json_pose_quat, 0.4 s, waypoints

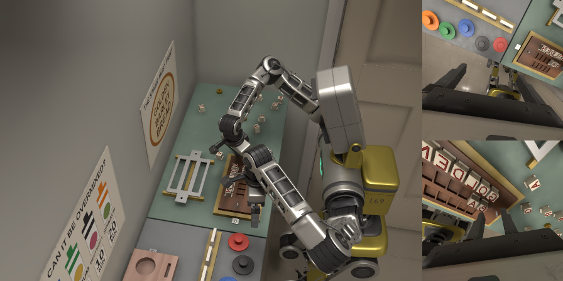R 377 -113 76, -20 -20 -96, 71 -70 0, 35. L 325 229 242, 0 0 -100, 7 -100 0, 110. Base. Camera 345 1084 1382, 8 -70 -71, -99 -10 -2
{"right": {"position": [0.377, -0.113, 0.076], "rotation": [0.054, 0.914, 0.381, -0.132], "gripper": 0.035}, "left": {"position": [0.325, 0.229, 0.242], "rotation": [0.001, -0.999, -0.033, 0.001], "gripper": 0.110}, "base": [0.000, 0.000, 0.000]}

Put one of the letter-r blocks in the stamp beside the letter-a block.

{"right": {"position": [0.390, -0.156, 0.076], "rotation": [0.009, 0.993, 0.054, -0.107]}, "base": [0.000, 0.000, -0.001]}
